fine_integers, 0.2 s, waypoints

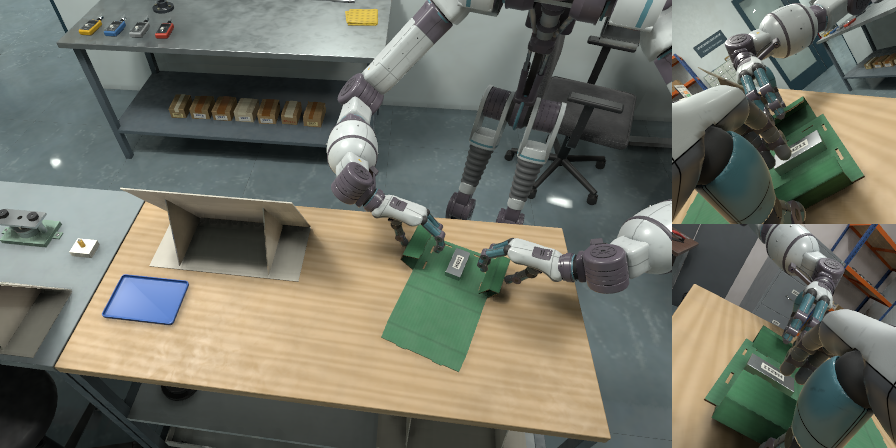R 631 -103 57, 0 41 -91, -1 91 41, 79, tips 21 8 153, 30 106 155, 6 107 154. L 631 106 57, 1 -41 -91, -1 91 -41, 49, tips 21 -23 153, 30 -93 154, 6 -93 154. Base. Camera 1416 73 1042, -57 -32 -76, -46 89 -3
63057,-10347,5693,103,-30721,-6533,7878,2116,754,15287,2975,10645,15456,593,10698,15429,63071,10604,5685,-110,30689,-6506,4919,2091,-2321,15285,3030,-9264,15431,593,-9296,15397,0,0,0

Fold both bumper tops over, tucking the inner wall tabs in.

63041,-9077,6492,109,-30699,-6501,7691,2116,1054,15387,2970,10664,15456,598,10716,15432,63020,10592,5641,-113,30702,-6511,4923,2103,-2300,15286,3027,-9268,15429,597,-9298,15393,-2,2,2
